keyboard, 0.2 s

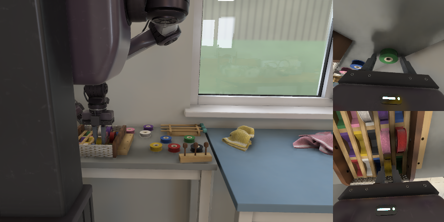R -258 360 847, 0 100 -1, 100 0 -1, 18. L -416 394 1126, 37 88 30, -63 0 78, 68. Camera 411, 0 27 96, 100 -1 0

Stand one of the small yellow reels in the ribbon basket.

R> z15 L> x40
